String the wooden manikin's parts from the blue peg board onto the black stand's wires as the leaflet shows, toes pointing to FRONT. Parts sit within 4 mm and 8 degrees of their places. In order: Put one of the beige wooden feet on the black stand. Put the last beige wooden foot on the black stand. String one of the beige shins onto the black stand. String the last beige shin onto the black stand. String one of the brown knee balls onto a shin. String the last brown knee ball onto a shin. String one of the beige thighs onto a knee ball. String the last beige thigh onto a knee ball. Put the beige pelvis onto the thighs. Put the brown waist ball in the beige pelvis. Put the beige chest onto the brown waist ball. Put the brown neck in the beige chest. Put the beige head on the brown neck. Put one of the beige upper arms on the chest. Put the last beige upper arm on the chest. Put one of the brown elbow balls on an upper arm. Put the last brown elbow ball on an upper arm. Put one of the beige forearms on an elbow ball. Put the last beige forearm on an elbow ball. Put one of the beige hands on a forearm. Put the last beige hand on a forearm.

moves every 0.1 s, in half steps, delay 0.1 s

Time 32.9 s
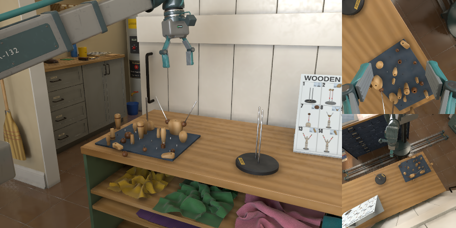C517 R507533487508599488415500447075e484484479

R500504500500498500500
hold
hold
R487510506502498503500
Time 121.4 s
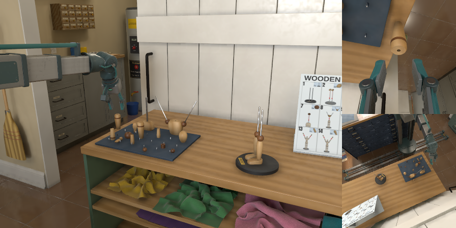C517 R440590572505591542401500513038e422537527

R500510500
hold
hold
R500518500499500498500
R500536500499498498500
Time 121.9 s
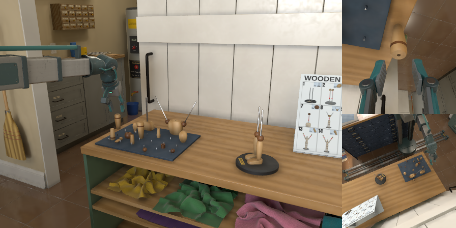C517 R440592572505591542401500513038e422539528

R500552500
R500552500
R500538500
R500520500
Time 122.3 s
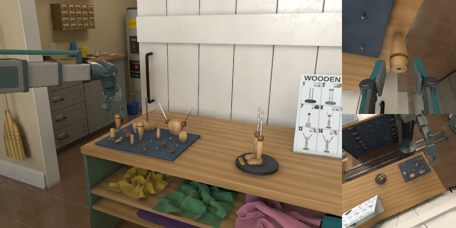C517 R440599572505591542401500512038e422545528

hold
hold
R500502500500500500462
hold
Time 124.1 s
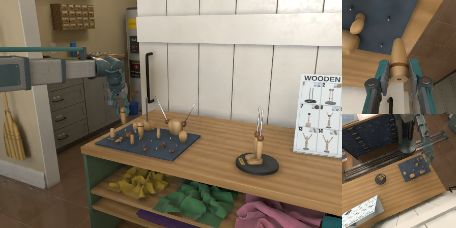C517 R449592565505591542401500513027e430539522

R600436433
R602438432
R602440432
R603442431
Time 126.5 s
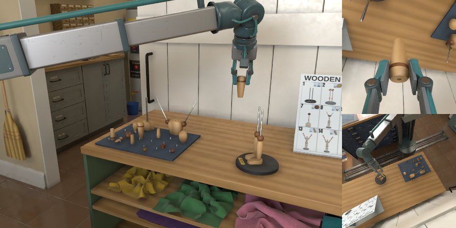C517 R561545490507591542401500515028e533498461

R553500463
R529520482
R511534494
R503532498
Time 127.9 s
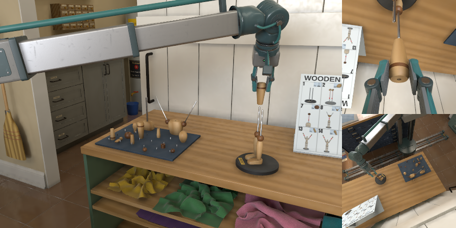C517 R572550483507591541401501516028e544501454

R499514498
R499512498
hold
hold
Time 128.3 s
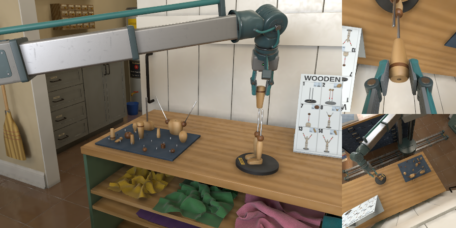C517 R572553482508591541401501516028e543504454

hold
R500514500
R500532500
R500554500
R500568500
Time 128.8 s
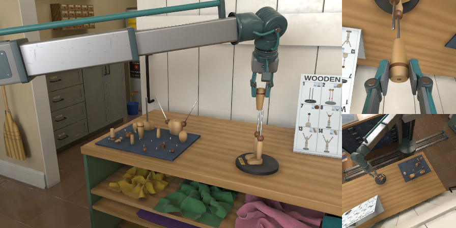C517 R572555482508591541401501516028e543506454

R500576500
R500574500
R500558500
R497542500500500500510
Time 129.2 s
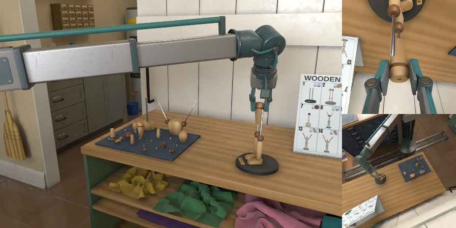C517 R572568483508591541401501516028e543517454

R499522498500500500509
hold
R500502500
hold
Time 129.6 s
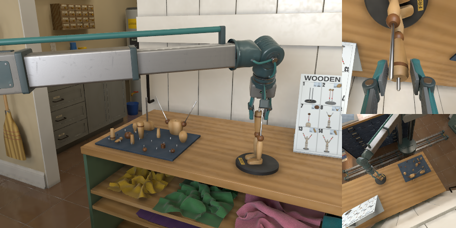C517 R572573482508591541401501516036e543522454

hold
R500482500
R500462500
R500432500
R497416502
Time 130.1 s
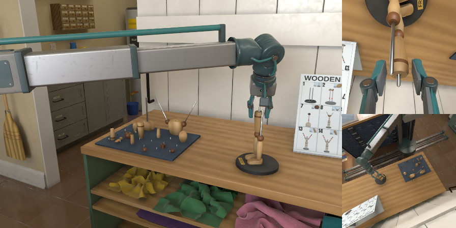C517 R572571482508591541401501516037e543520454

R485424510
R467448519
R439484533
R415510547500498500500
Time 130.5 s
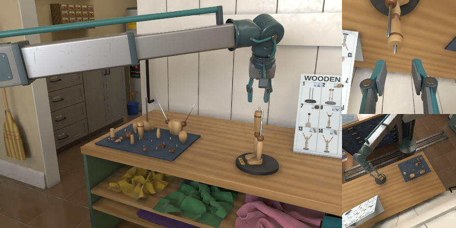C517 R570558484508591541401501516037e541509455

R397524557
R388530561
R383532562
R383532562
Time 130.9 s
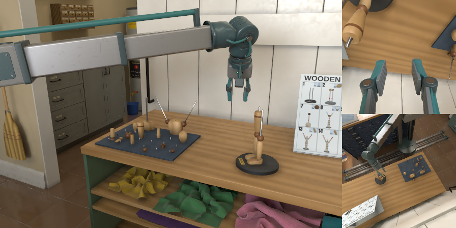C517 R556560491507591541401501516037e525511463

R385532564501498502500
R385530564
R385530564
R383530562
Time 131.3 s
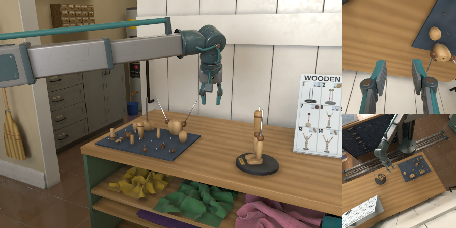C517 R533566504507591541401501515037e506516472

R385532561
R383532562
R385532564501498502500
R385530564
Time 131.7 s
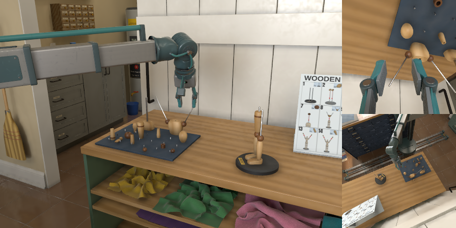C517 R513572514507591541401501515037e486521480

R385530561
R383532562500498500500
R383532562
R386530562
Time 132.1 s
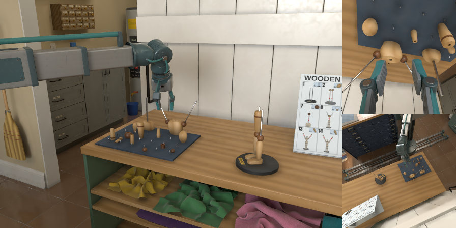C517 R492577525506591542401500514037e468526489

R397528557
R411526548
R436534533
R464540519
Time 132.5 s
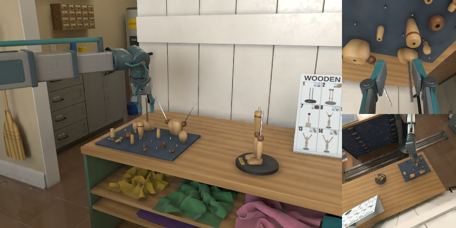C517 R474582536506591542401501513037e451530497

R486540508
R497534502
R500520500
hold
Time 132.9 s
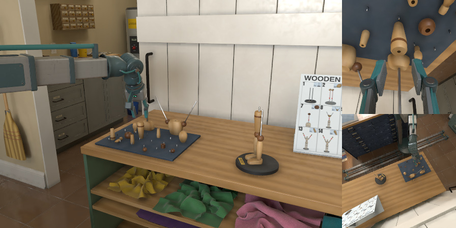C517 R469589538506591542401500513037e446536499

R500502500
hold
hold
R500518500
R500534500501498502500
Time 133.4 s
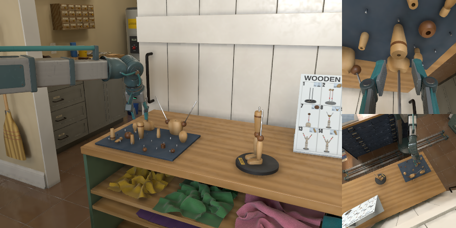C517 R469590538506591542401500513037e447537499

R500550500
R500552500
R499538498
R500522500
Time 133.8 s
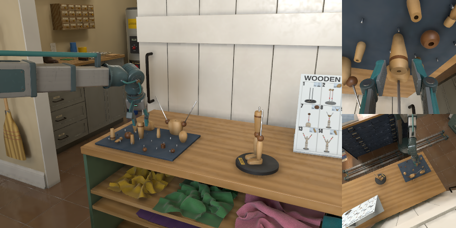C517 R469598538505590542401499512037e447543498

R500508500
hold
R500500500500500500463
hold
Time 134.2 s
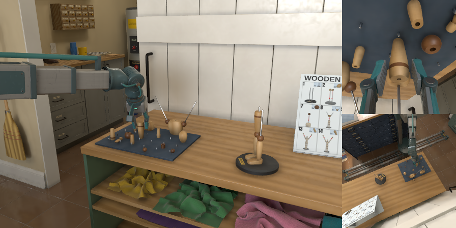C517 R469600538505590542401500512037e447546498

hold
hold
hold
hold
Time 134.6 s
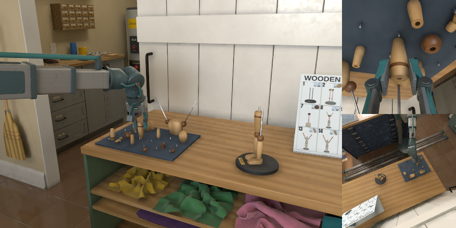C517 R469600538505590542401500512027e447546498

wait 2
R500488500
R503474498
R518466488
R538464474500498500500
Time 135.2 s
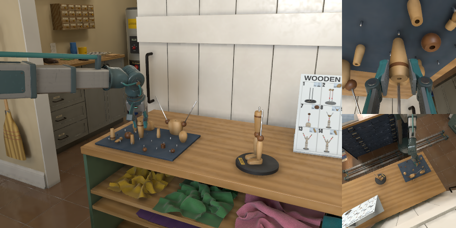C517 R469598538505590542401500512027e447544498

R567462459
R587454446500496500500
R600446439
R604444435500496500500
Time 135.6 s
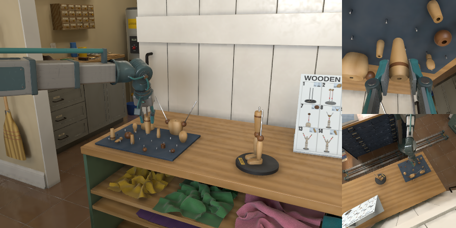C517 R479591532504590542401500511027e456538494

R606444434498496501500
R606444434498496501500
R606444434500496500500
R604444435500496500500
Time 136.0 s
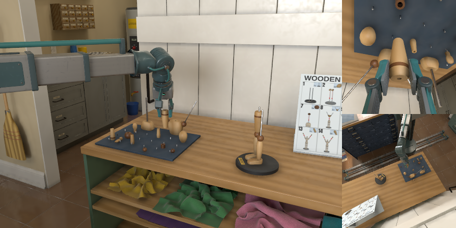C517 R497581520503591542400499509027e474530485

R606446434500496500500
R606444434499496498500
R606446434499496498500
R604444435500496500500
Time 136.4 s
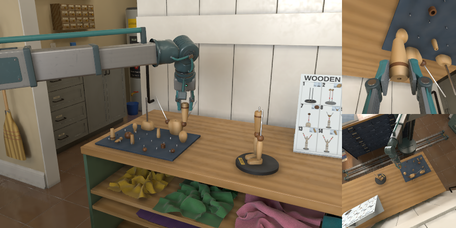C517 R516572509502591542400499506027e492521475

R606444434500496500500
R606444434
R606444434500496500500
R605444437500496500500
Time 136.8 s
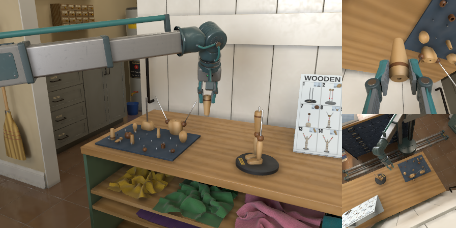C517 R534562497501591542400499504027e510513466

R607444435500496500500
R606444434500496500500
R606444434500496500500
R601446435
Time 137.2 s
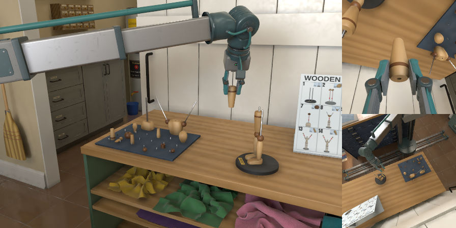C517 R553552486500591542400499501027e529504456

R590452443500498500500
R574464454500498500500
R549492471
R526518484
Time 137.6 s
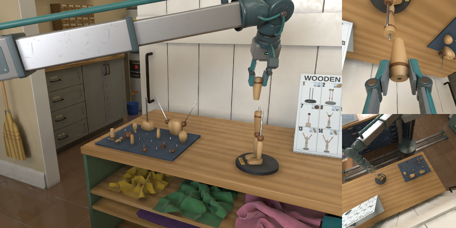C517 R569543476499590543400499500027e546496448

R509532493
R502532499
R500520500
hold
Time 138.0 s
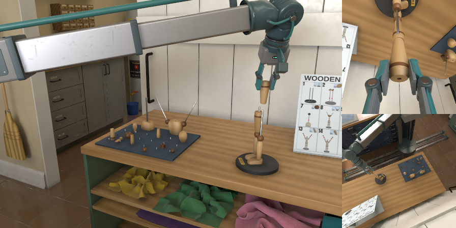C517 R572547474498590543400499499027e549499446

hold
hold
R500510500
R498518501500498497500
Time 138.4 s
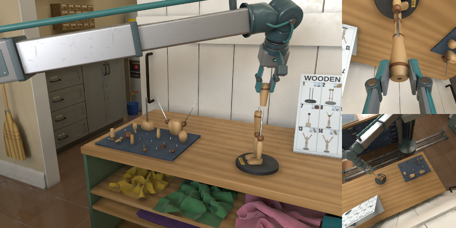C517 R572548474499591542400499499027e549500446

R498522501
R498518501
R500514500
R500512500
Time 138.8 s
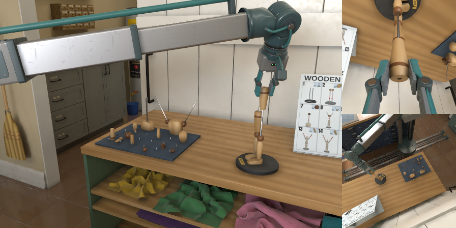C517 R572552474499590543400500498027e548503446

hold
hold
hold
R500514500
R500532500
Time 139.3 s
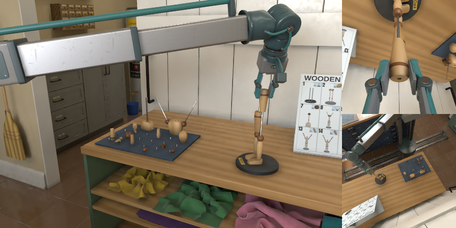C517 R572553474499590543400500498027e548504446

R499554498
R499568498
R499576498
R500574500
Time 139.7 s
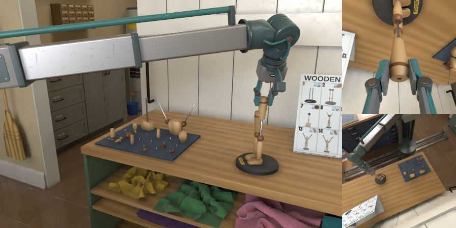C517 R572561474499590543400500498027e548511446

R500558500
R498542501500500500510
R498522501500500500509
hold
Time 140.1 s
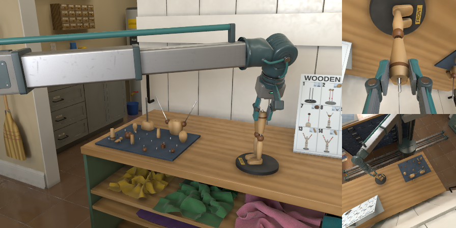C517 R572572474499590543400500498027e548521446

R500502500
hold
hold
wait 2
R500484500
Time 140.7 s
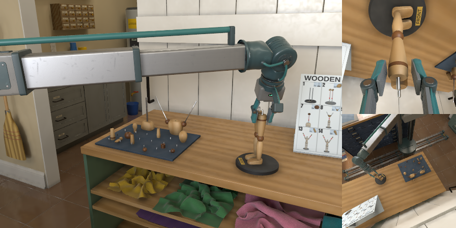C517 R572573474499590543400500498036e548522446

R500464500
R500436500
R500422500500500500537
R495426504
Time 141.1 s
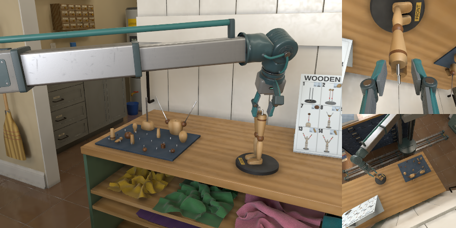C517 R572566474499590543400500498036e548518446

R487446510500502500500
R476470521500504500500
R464492531501506502500
R443510548503508500500
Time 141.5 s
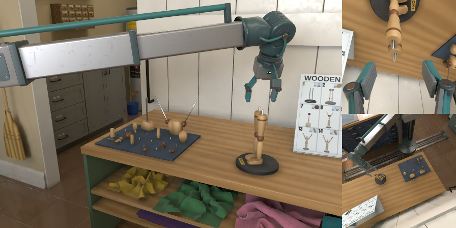C517 R569557476500590543400500500072e546508447

R426522561502510499500
R412530575502512499500
R405532580502514499500
R402534583502514499500
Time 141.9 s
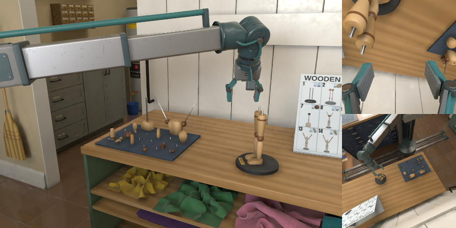C517 R557561487503590543400500506073e533511455

R401534581502514499500
R401532581503514500500
R401532581504514499500
R402532583504514499500
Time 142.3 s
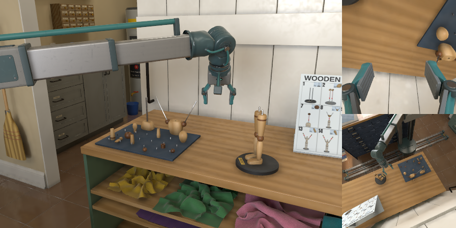C517 R540566501507589544401501515073e514517467

R402534583503512498500
R402534583503512500500
R402532583503512500500
R401532581504514499500
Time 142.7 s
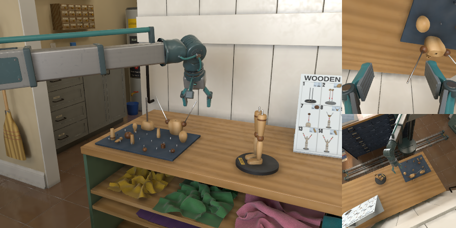C517 R522572516511589545403501523073e495522479

R401534581504514499500
R401534581504514499500
R404532582504514499500
R407530579504512499500
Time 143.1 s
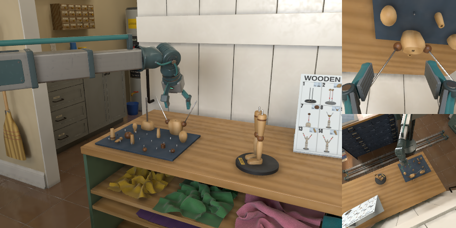C517 R505578530516587546405501531073e477528490

R412530573503512500500
R429524559503508500500
R450516543502506499500
R473508521
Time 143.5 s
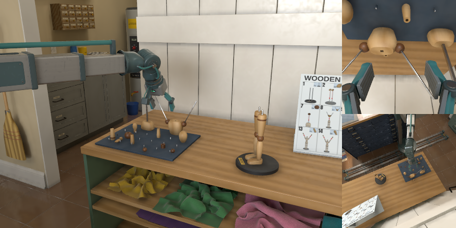C517 R491583542519587546407501537073e461533500

R489504509
hold
R498500501501500502500
R500500500
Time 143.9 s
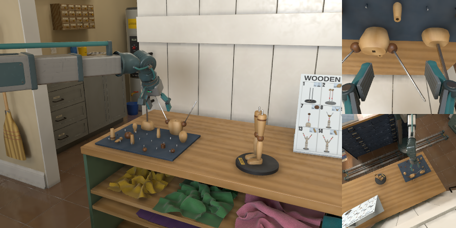C517 R488584544520586546408501538073e457534502

hold
R498500501
R487504510500502500500
R470510524500504500500
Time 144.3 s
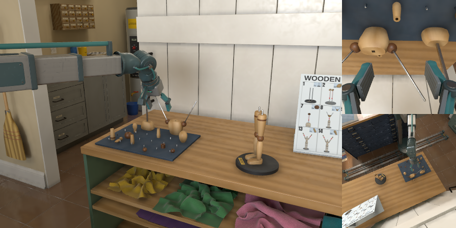C517 R488584544520586547408500538073e457534502

R446518545502508499500
R430524560504510499500
R427526563504510499500
R440526556503508500500
